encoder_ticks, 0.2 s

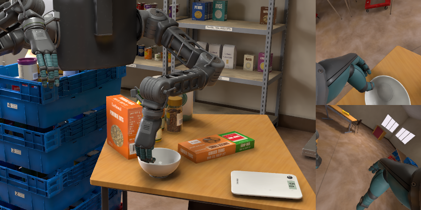R joints 40 72 -13 134 70 -96 46, 432 -308 394, 0 0 -100, 100 0 0, 96, tips 15 -12 123, 21 106 124, 4 106 125, -13 107 122. L joints 64 17 -78 87 68 -88 12, 457 2 118, -36 42 -83, -45 71 55, 26, tips 15 -27 124, 21 -67 125, 4 -68 125, -12 -69 122. Torso joints 353. Base. Camera 1704 -671 717, -83 47 -30, 49 87 1
2505,2864,1903,3578,2850,954,2570,96,15,-12,123,21,106,124,4,106,125,-13,107,122,2773,2244,1163,3040,2821,1047,2182,26,15,-27,124,21,-67,125,4,-68,125,-12,-69,122,353,0,0,2048

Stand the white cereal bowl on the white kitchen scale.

2505,2864,1903,3578,2850,954,2570,96,15,-12,123,21,106,124,4,106,125,-13,107,122,2749,2253,1151,3033,2802,1073,2172,13,16,-41,120,21,-58,123,4,-64,124,-12,-67,122,353,0,0,2048
